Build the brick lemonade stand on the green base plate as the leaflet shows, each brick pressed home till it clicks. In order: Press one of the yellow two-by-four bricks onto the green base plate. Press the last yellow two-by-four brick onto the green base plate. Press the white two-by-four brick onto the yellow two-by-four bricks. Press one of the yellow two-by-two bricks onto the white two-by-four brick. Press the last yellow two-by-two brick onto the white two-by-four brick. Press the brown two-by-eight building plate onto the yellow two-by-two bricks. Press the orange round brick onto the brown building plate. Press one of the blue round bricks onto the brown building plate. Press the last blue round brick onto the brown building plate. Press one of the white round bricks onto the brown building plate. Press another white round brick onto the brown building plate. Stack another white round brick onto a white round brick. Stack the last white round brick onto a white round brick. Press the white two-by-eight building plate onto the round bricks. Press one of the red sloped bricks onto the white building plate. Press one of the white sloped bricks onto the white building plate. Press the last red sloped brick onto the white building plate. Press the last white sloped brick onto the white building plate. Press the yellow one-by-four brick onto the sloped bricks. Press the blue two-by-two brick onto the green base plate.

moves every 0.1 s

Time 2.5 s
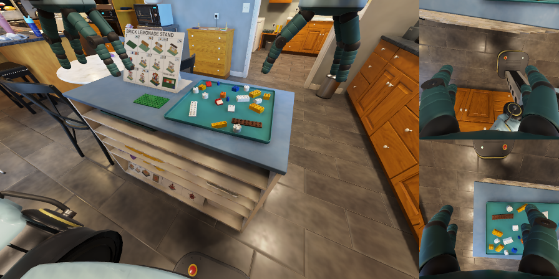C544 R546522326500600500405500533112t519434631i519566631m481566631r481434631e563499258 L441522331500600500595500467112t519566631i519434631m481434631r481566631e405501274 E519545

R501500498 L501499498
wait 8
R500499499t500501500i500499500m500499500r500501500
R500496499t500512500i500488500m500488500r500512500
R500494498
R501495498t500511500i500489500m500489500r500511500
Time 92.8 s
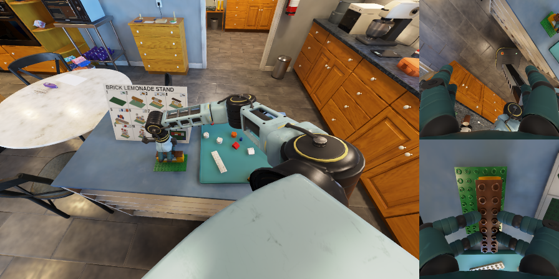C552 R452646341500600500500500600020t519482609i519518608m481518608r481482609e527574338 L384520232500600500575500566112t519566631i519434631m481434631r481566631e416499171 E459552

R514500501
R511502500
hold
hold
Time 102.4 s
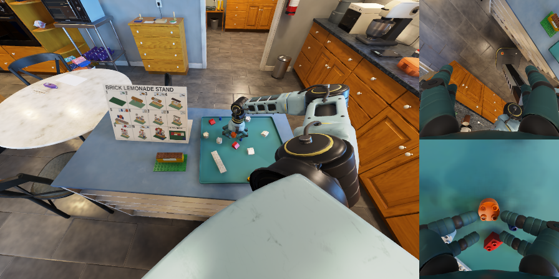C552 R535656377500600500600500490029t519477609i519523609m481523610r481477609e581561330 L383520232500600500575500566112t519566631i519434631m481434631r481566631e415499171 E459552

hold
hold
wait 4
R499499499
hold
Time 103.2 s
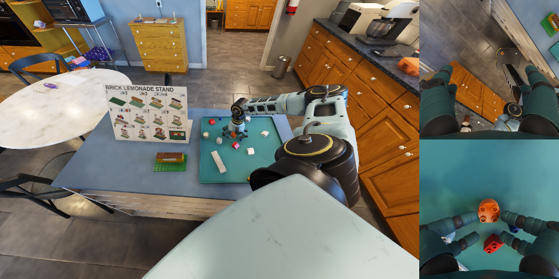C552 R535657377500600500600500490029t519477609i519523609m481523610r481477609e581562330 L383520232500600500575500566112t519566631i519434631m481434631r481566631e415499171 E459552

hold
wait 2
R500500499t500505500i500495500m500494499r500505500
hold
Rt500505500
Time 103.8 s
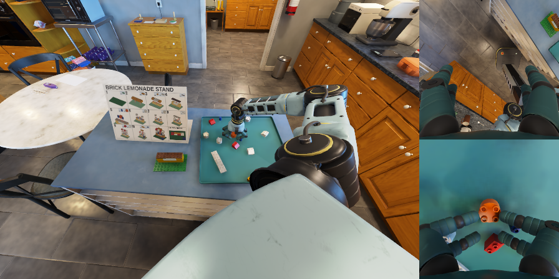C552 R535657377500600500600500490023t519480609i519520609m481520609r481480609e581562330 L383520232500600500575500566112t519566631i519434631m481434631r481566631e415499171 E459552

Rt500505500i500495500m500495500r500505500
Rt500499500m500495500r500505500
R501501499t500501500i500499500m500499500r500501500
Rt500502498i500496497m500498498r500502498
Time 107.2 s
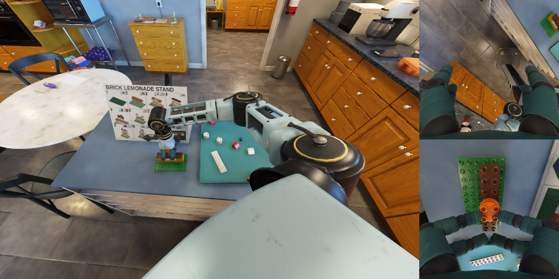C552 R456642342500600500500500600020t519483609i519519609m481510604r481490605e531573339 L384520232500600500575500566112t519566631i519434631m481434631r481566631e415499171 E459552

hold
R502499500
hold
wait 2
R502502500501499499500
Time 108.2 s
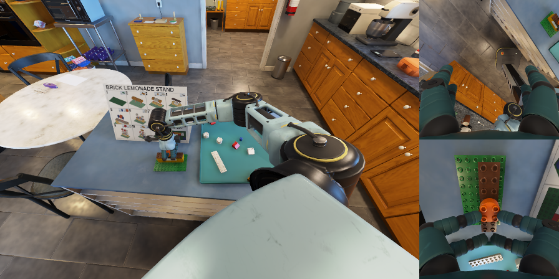C552 R456643342501600501499499600020t519483609i519519609m481510604r481490605e531573339 L384520232500600500575500566112t519566631i519434631m481434631r481566631e416499171 E459552

R501502499
hold
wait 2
R501500499
R501502499t500505497i500490493
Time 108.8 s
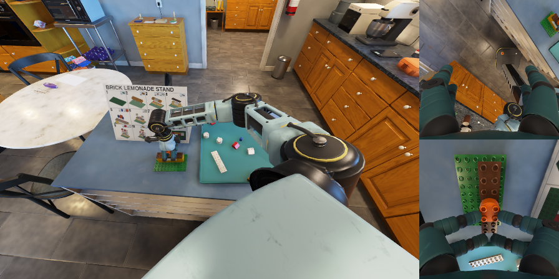C552 R456644342502600501499499600020t519483609i519519609m481510604r481490605e531574339 L384520232500600500575500566112t519566631i519434631m481434631r481566631e416499171 E459552

R501503499
R501505500
R501506500
R501508500
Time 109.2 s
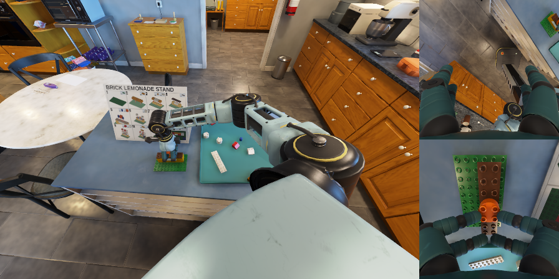C552 R456645342501600501499499600020t519482609i519518608m481510604r481490605e530574339 L384520232500600500575500566112t519566631i519434631m481434631r481566631e415499171 E459552

R501510500
hold
hold
R501507500
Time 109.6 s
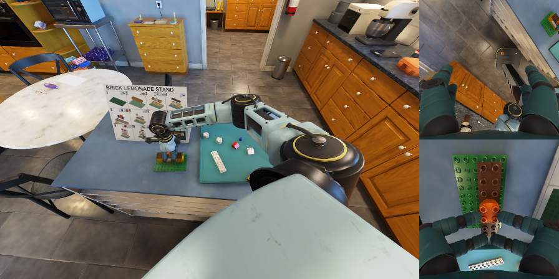C552 R455646342501600501499499600020t519483608i519519608m481510604r481490605e530575339 L383520232500600500575500566112t519566631i519434631m481434631r481566631e415499172 E459552

hold
hold
R501503500t500503499i500495498
R501499500t500500501i500500501
R501498500t500498500i500502500m500502500r500498500
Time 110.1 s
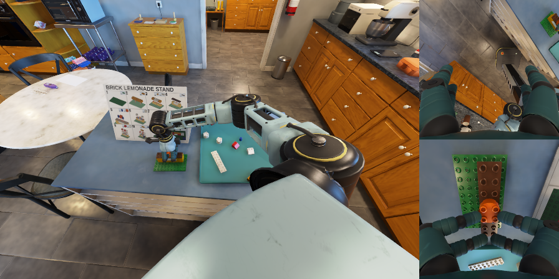C552 R456645342501600501499499600020t519482608i519519608m481510604r481490605e530575339 L383520232500600500575500566112t519566631i519434631m481434631r481566631e415499172 E459552

R501496500t500495500i500504500m500504500r500495500
R502495499t500492501i500507502m500512502r500488502
R503492499500501500500m500512504r500488504
R509488501500504501500i500503501m500511504r500490504
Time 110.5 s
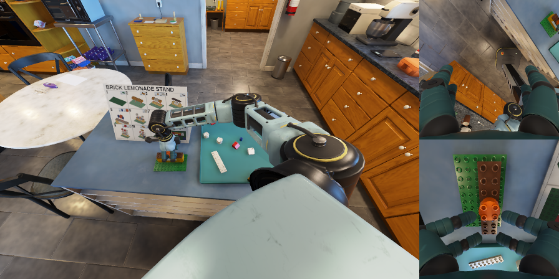C552 R456644342501600501500499600033t519475609i519525609m481520607r481480607e531574339 L384520232500600500575500566112t519566631i519434631m481434631r481566631e416499171 E459552

R518484505499508502500t500499501m500507503r500493503
R536484511499513502500m500504502r500496502
R554488516499518501500
R568492520500522500500
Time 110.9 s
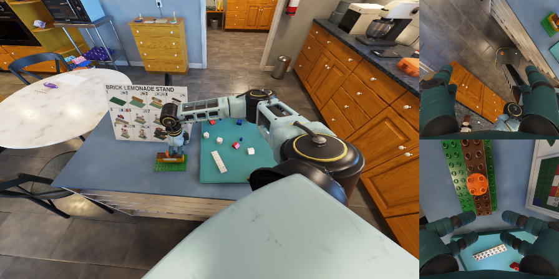C552 R468639345499600500515500599034t519475610i519525609m481524609r481475609e541571341 L384520232500600500575500566112t519566631i519434631m481434631r481566631e416499171 E459552

R575495522500523500500i500501500
R579497523499523499500
R580499523499523499500m500501500
R579501523499522499500
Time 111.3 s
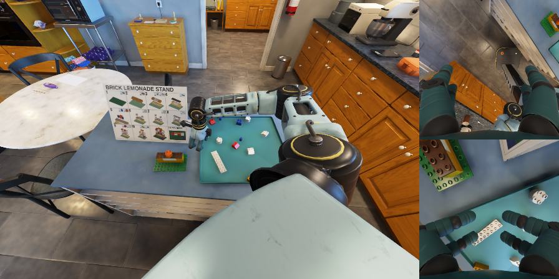C552 R493638353499600500540500592034t519475610i519525609m481525609r481475609e563566338 L384520232500600500575500566112t519566631i519434631m481434631r481566631e415499171 E459552

R579502523500522499500
R579504523500522499500
R579506523500522499500
R579508523500523500500
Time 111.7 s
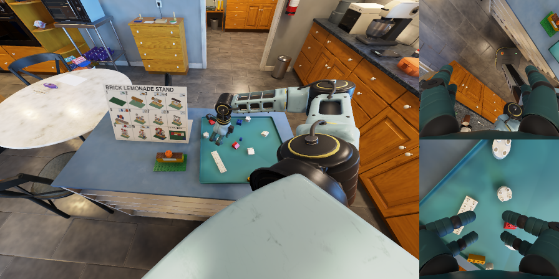C552 R518640361499600500561500579034t519475610i519525609m481525609r481475609e581558331 L383520232500600500575500566112t519566631i519434631m481434631r481566631e415499171 E459552

R578511523500523500500
R573515521500523499500
R566518519500521499500
R550521515500517499500
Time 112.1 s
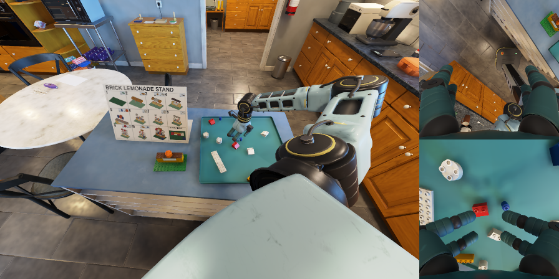C552 R541645368499600500579501561034t519475610i519525609m481525609r481475609e590552324 L383520232500600500575500566112t519566631i519434631m481434631r481566631e415499171 E459552

R535522510500513500500
R519516505
R509509501501504500500
R503503499
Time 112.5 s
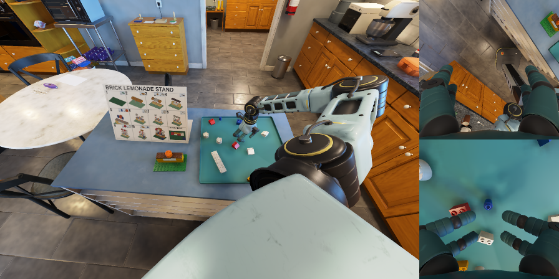C552 R548650370499600500584501554034t519475610i519525609m481525609r481475609e591552323 L383520232500600500575500566112t519566631i519434631m481434631r481566631e415499171 E459552

hold
hold
R500499499
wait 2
R499499499
R499499498
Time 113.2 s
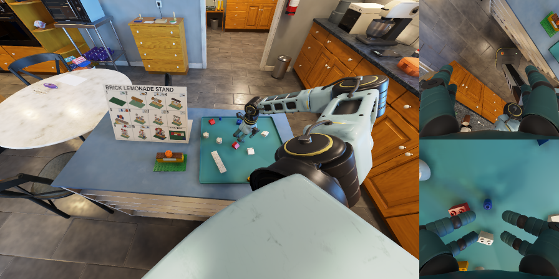C552 R548650370500600500584500554034t519475610i519525609m481525609r481475609e591552323 L383520232500600500575500566112t519566631i519434631m481434631r481566631e415499171 E459552

hold
hold
R500499499
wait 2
R500503499t500510500i500490500m500490500r500510500
R499507499500500499500t500502499i500497499m500497499r500503499
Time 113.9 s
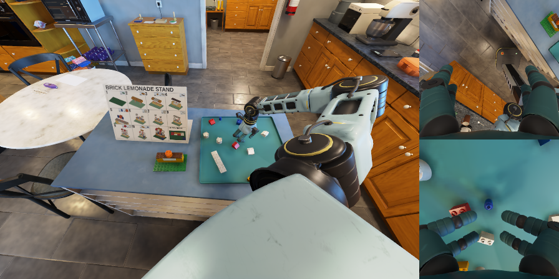C552 R548651370500600500584500554027t519479610i519522609m481522610r481478610e591552323 L383520232500600500575500566112t519566631i519434631m481434631r481566631e415499171 E459552

R499512499t500503500i500496500m500496500r500503500
R499514499t500505500i500495500m500495500r500505500
R500514499t500504498i500496498m500496498r500504498
R500511499t500504500i500496500m500496500r500505500
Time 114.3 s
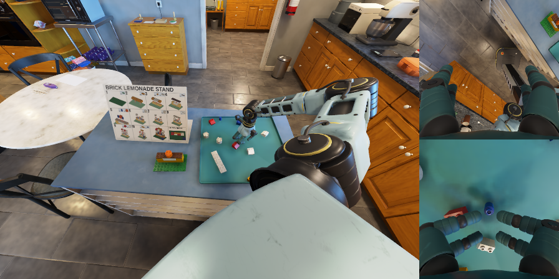C552 R547655369500600500584500554018t519483609i519517609m481517609r481483609e589554324 L383520232500600500575500566112t519566631i519434631m481434631r481566631e415499171 E459552

R500507499t500502499i500497499m500497499r500503499
Rt500503499i500495498m500495498r500505498
Rt500501500i500499500m500499500r500501500
Rt500503499i500496498m500496498r500504498
Rt500500501i500501501m500501501r500499501
hold
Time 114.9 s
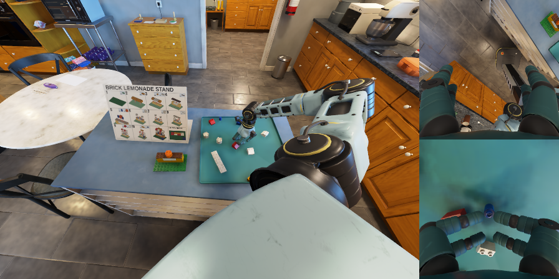C552 R547657370500600500584500554012t519486609i519514608m481514608r481486608e588555325 L383520232500600500575500566112t519566631i519434631m481434631r481566631e415499171 E459552

Rt500504501i500497502m500497502r500503502
R501500499r500504501
R500501499i500496501m500496501
Rt500505500i500495500m500495500r500505500
R500500499t500501500i500499500m500495500r500505500
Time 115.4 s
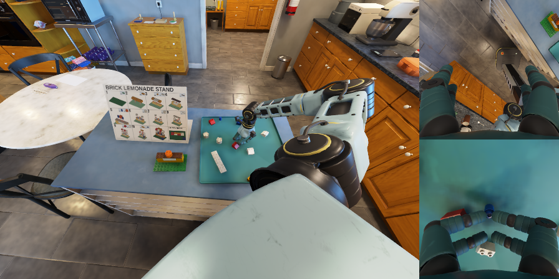C552 R547657370500600500584500554005t519490609i519511609m481510609r481490609e588555325 L383520232500600500575500566112t519566631i519434631m481434631r481566631e415499171 E459552

Rt500500499m500495500r500505500
Rt500502498i500498498m500499499r500501499
Rt500504498i500495497m500497497r500502497
Rt500506497i500492495m500495495r500505495
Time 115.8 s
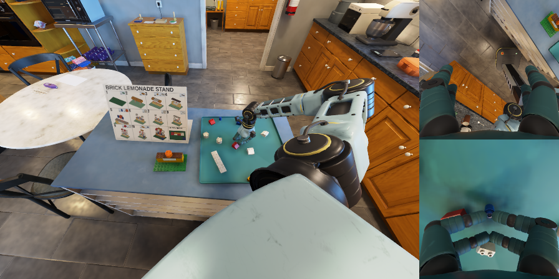C552 R547657370500600500584500554005t519490609i519512609m481506608r481494608e588555325 L383520232500600500575500566112t519566631i519434631m481434631r481566631e415499171 E459552

Rt500506496i500491494m500494494r500506494
Rr500506496
Rm500495496
R500498499500501500500r500505497
R496489498500504500500
R489478496500509501500
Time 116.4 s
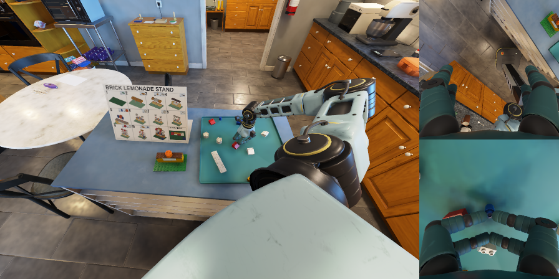C552 R547655369500600500586500552005t519490609i519512610m481506607r481494607e589555325 L383520232500600500575500566112t519566631i519434631m481434631r481566631e415499171 E459552

R470472491500521501500
R451472485500533500500
R435475481500541500500
R426477478500543500500
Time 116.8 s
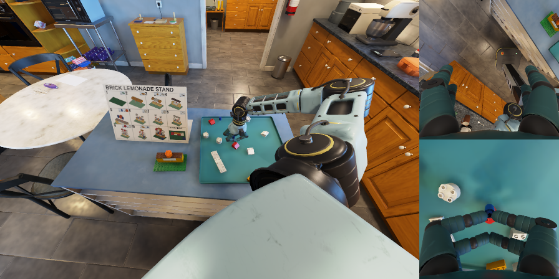C552 R531647365500600500598500518005t519490609i519512610m481506607r481494607e587555326 L383520232500600500575500566112t519566631i519434631m481434631r481566631e415499171 E459552

R423479478500543500500e470517522
R422480477500542500500
R422481477500542500500
R421482476500541500500
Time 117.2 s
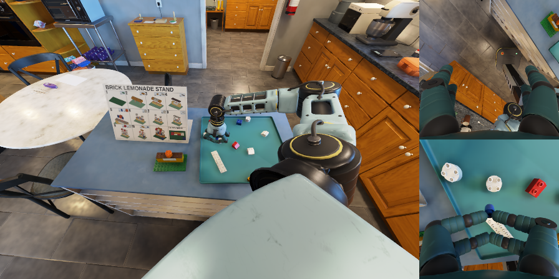C552 R506640358500600500596500471005t519490609i519512610m481506607r481494607e576561333 L383519232500600500575500566112t519566631i519434631m481434631r481566631e415499171 E459552

R421484476500541501500
R420485476500541501500
R420487476500541501500
R420488476500542500500e428514509
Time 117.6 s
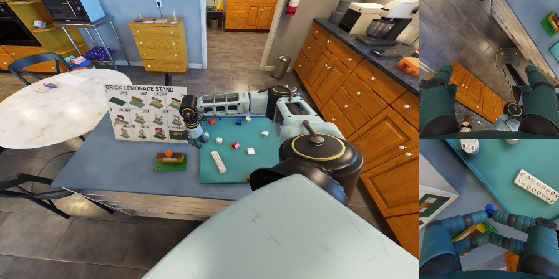C552 R479636351500600500573500431005t519490609i519512610m481506607r481494607e557568340 L384519232500600500575500566112t519566631i519434631m481434631r481566631e415499171 E459552

R420490476500542500500
R421492476500543501500
R424497477501544501500
R430502478501543501500
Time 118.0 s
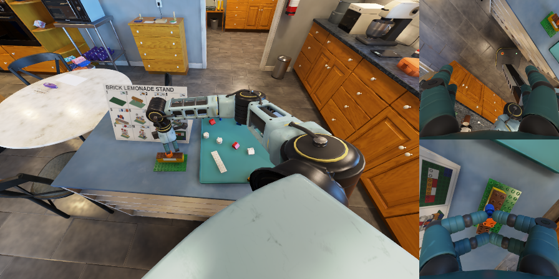C552 R454634344501600500532499405005t519490609i519512610m481506607r481494607e532572340 L384520232500600500575500566112t519566631i519434631m481434631r481566631e416499171 E459552

R445509483501537501500
R462514488501528501500
R480513493500517501500
R492508497
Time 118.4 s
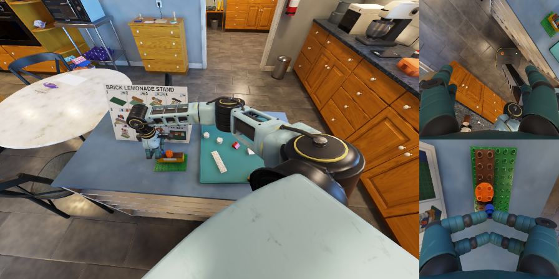C552 R441638340501600500502500400005t519490609i519512610m481506607r481494607e517575335 L384520232500600500575500566112t519566631i519434631m481434631r481566631e416499171 E459552

hold
R502501500501501501500
R502500500
hold
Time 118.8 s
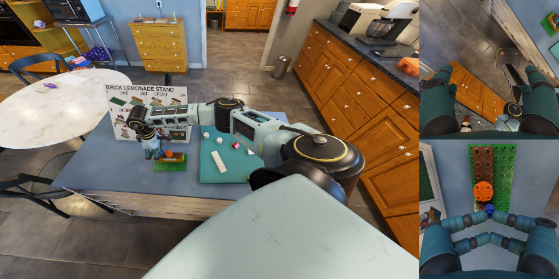C552 R440638339500600500500500400005t519490609i519512610m481506607r481494607e516575334 L384520232500600500575500566112t519566631i519434631m481434631r481566631e416499171 E459552

hold
R501502501499500501500
R501505502
R502509502498500502500
R501511501
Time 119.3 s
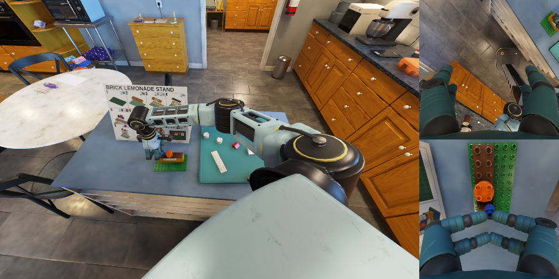C552 R440640340499600499500499400005t519490609i519512610m481506607r481494607e517576334 L384520232500600500575500566112t519566631i519434631m481434631r481566631e416499171 E459552

R502511500
R501510500
hold
R501503500
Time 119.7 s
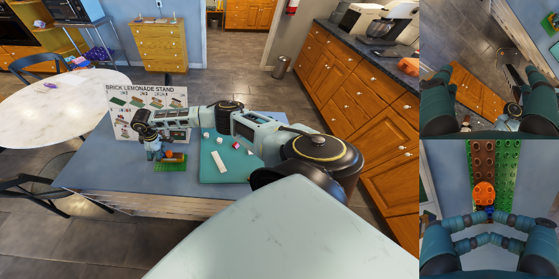C552 R440643340498600498500498400005t519490609i519512610m481506607r481494607e517577333 L384520232500600500575500566112t519566631i519434631m481434631r481566631e416499171 E459552

hold
hold
Rt500505497i500490493
hold
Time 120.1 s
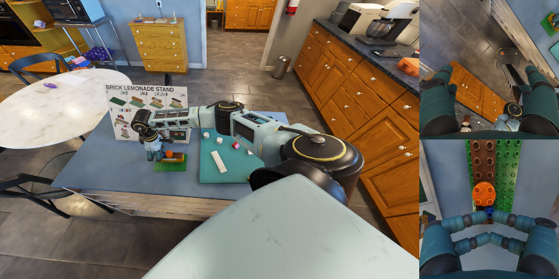C552 R440644340498600498500498400005t519490609i519512610m481506607r481494607e517577333 L384520232500600500575500566112t519566631i519434631m481434631r481566631e416499171 E459552

hold
hold
R503499500
hold
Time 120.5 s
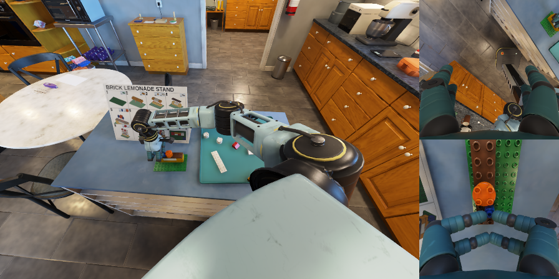C552 R440644340498600499500499400005t519490609i519511610m481506607r481494607e517577333 L384520232500600500575500566112t519566631i519434631m481434631r481566631e416499171 E459552

hold
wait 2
R501500499
R501501499
R501502498
